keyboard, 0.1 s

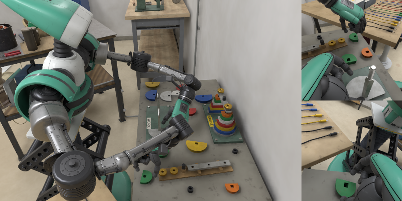R -49 667 554, -9 98 -18, -92 -1 40, 32, tips 15 14 124, 15 79 125, 6 43 75, -10 40 66, -21 39 59. L 27 659 769, -56 82 3, 1 -3 100, 35, tips 17 -11 125, 15 -77 125, 6 -45 63, -10 -43 56, -22 -41 51. Base. Camera 1531, -3 56 83, 100 5 0

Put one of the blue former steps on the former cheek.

R> x1 L> d8 r22 w8 z13 index 0 -2 0 middle 0 0 1 ring 0 1 1 little 0 1 1
